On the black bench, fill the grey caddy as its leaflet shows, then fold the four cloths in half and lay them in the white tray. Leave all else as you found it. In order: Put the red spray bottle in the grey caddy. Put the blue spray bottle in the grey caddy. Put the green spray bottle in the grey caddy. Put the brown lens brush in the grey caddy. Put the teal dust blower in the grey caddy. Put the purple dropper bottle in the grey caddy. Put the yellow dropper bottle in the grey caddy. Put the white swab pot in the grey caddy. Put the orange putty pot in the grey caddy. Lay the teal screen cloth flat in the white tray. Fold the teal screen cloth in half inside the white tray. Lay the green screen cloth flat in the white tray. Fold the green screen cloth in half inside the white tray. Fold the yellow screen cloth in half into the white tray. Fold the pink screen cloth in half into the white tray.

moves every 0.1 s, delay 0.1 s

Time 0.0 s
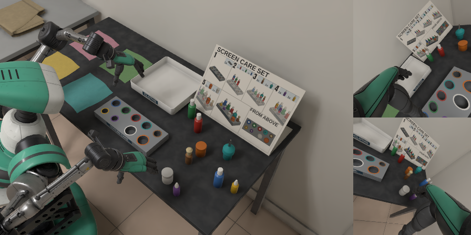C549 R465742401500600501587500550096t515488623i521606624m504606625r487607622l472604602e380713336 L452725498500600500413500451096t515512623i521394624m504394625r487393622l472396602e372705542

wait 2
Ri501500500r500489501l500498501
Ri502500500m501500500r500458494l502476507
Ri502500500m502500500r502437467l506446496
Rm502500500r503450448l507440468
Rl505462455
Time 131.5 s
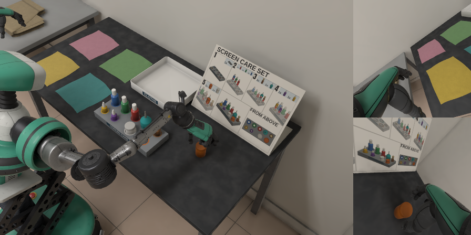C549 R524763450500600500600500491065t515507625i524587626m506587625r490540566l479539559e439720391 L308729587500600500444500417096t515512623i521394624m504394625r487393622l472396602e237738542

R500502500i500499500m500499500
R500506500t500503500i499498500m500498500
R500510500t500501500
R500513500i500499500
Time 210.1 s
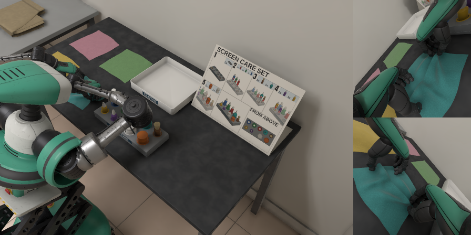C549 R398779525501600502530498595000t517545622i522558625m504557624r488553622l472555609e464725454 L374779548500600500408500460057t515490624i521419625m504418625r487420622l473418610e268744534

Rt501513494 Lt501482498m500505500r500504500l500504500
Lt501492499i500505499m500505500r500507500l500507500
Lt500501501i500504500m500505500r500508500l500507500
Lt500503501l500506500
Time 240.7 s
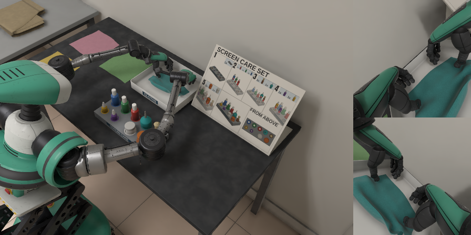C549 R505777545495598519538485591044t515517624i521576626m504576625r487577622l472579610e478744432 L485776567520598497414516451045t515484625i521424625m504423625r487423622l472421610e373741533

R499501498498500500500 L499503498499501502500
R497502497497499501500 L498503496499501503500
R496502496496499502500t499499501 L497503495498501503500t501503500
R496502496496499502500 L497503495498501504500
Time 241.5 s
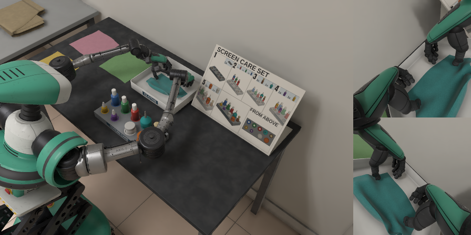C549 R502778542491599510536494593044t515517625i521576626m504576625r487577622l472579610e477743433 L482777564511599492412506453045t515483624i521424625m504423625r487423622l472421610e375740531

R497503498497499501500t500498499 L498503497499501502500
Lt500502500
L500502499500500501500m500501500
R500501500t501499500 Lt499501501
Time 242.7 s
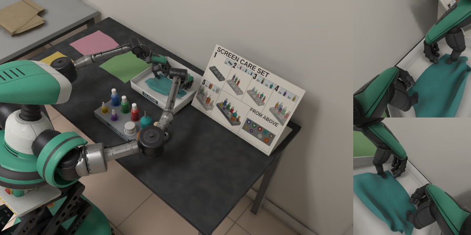C549 R501779541489599505535499594023t516532622i520567624m504572624r488570622l472572610e477743434 L481778563506599490411501454023t516468622i521433624m504428624r487430622l472428610e377740528

Rt499488504i501506502m500502502r500501500l500501500 Lt499512504i500494502m500497502r501500500l500500499
Rt499487503m500501501r500502500 L500502500500500500500t499513504m500499502r500499500l500499499
R501501500t500499501i500499500r500496500l500496500 L500502501t500503501i500498500m500498501r500503500l500503500
Rt500499500m500498500r500498500l500498500 Lt500495499i500503500m500500501r500505500l500505500
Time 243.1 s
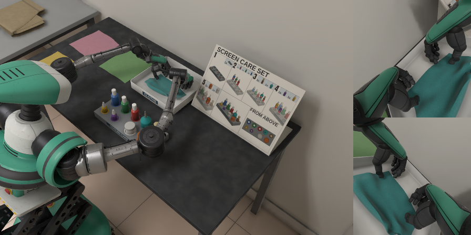C549 R501778540490599505535499594029t515526624i521570625m504570625r487571622l472573610e477743434 L481778563506599490411500454030t515475624i521430625m504430624r488429622l472428609e378740528

Lt501489498i500506499m500501500r500505500
Rt499499500 Lt501485497i500508499m500503500
Rm500501500r500497500l500497500 L499502501t501488497i500507499m500503500r500502500l500502500
R501501499t500505499i500497499m500499500r500495500l500495500 Lt501487495i500507498m500505499r500502500l500502500
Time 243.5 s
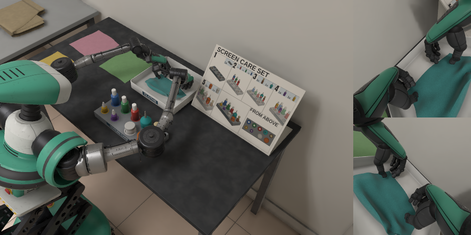C549 R501778540489599505535499594028t515525624i521568625m504568625r487569622l472571610e477743434 L481778563506599490411501454014t516463622i521436624m504432624r488435622l472432609e378740528

Rt501513497i500493498m500498499 Lt499512503i500496501m500501501r500498500l500498500
Rt501520495i499490498m500495499 Lm500500502
Rt501516495i499492498r500499500
Rt500506499i500496500m500497500r500498500l501498500 Lm500498502
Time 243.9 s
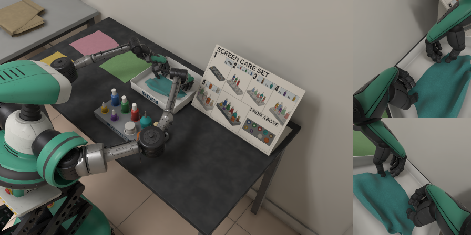C549 R502779540490599505535499594007t516541621i521560623m504565624r488564622l472566610e477743434 L481778563506599490411501454020t515470624i521434625m504435624r488433622l472431609e378740528

Rt500498501m500498500r500496500l501496500 Lt500498500m500499501r500504500l500504500
Rt498485505i501506502m500501501r500502500l500502500 Lt500493499i500502500m500500501r500506500l500506500
Rt499486504m500501502r500503500 L499502500t501488497i500504499m500501500r500505500
Rm499502502 Lt501488497i500506499m500502500
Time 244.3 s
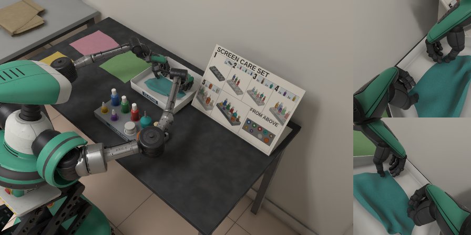C549 R501779540490599505535499594011t515536623i521561624m504563624r487563622l472565610e477743434 L481778563506599490411501454018t515468624i521435625m504435625r488438622l472436609e378740528

Rt500495501i500502501 Lt499505501i500500501m500500501r500497500l500497500
Li500498501
Rt500498501m500502501 Lt499509502
Rm500503501
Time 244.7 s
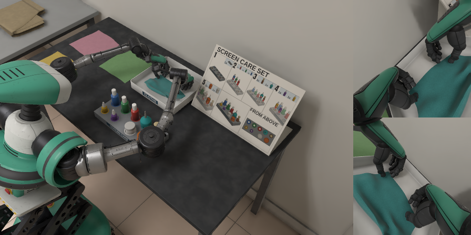C549 R501778540490599505535499594019t515529624i521564626m504563625r487565622l472567610e477743434 L480778563506599490411501454016t515467624i521436625m504436625r488436622l472434609e377740528

R501501500t500498501 Lt500502500m499498501
R501499500m500503501 L500500500
R500497500t499497500i500501500m500503501r500501500l500501500 L500497500i500499500m500497501r500499500l500499500
R499494499 L501495500t500501500m500497501
R499493498t500497500i500504500m500503500r500504500l500504500 L501494499t500504500i500496500m500495500r500496500l501496500
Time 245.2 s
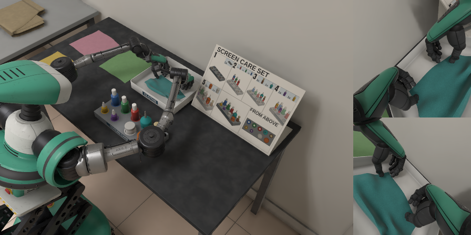C549 R502778540489599504535500594024t515527625i521565626m504567626r487565622l472568610e477743434 L481777564506599489411500454022t515471624i521435625m504434626r488435622l472433609e377740528

R499494496499501498500t500498500m500502499 L501495498501501501500r500496500
R499497495498502497500t500497500i500504500m500503499r500504500l501504499 L501497499502502501500t500505500i500495500m500496499r500495500l500495500
R499499494498502497500t500496500i500504500m500504500r500505500l501504499 L503499498502503501500t500504500i500496500m500497500r500495500l500495500
R499501493499501497500m500503500l500503500 L502500499502502501500t500505500i500495500m500496500r500495500l500495500
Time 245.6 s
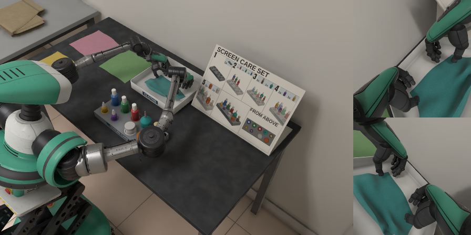C549 R501776539492600503536500593029t515525625i521569626m504569625r487569622l472571609e477741433 L481775563505599490410500455030t515475624i521431625m504430625r488430622l473429609e380738525

R499501494499501497500t500495500i500505500m500505500r500505500l500505500 L502501498502502501500t500505500i500495500m500496500r500495500l500495500
R499501495499501498500i500504500 L501502499
R498502498499501499500 L501503499501501500500
R500504499 L500504500
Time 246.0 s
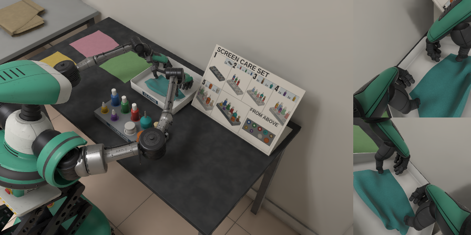C549 R501776536496600502538500593040t514519625i521574626m504575626r487575622l473577609e478741430 L482776563503600493409500458040t514481624i521425625m504426625r488424622l472423609e383737520

R500506499e500498498 L500505500
R500505499 L500505500e503502496
R500503500 L500503500e506500491
L500503499m500499500e505501493
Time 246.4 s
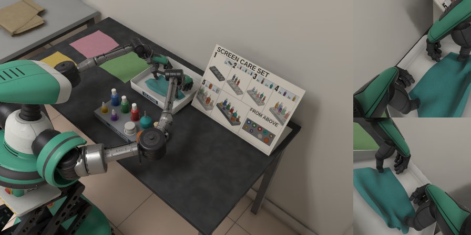C549 R501778536496600501539500592042t514519625i521575626m504576626r487576622l473577609e478741430 L482777563504600493409501458041t514481624i521425625m504425625r488424622l472422609e383738520

Le502501497
Rt501499500 L500503500t501501500m501499501
R500502500
L500503500499500500500t501501501
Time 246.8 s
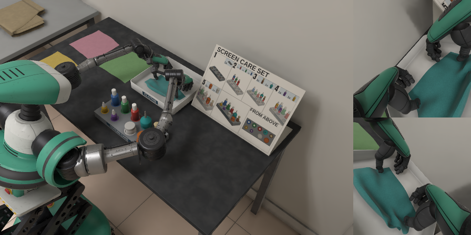C549 R501778536496600501539500592042t515518625i521575626m504576626r487576622l473577609e478741430 L482777563504600494409501458041t515481624i521425625m504425625r488424622l472422609e384738517

hold
Rt501504500i500498500m500499500r500495500l500495500 L500503499t500499500i500501500r500504500l500504500e499503505
R499502499499500501500t501508499i500495499m500498499r500494500l500494500 L499504499499500501500t500492499i500505500m500502500r500507500l500506500e494503511
R499502498t501514498i499492499m500496499 L498504499499500502500t501487498i500508499m500504500e492503513
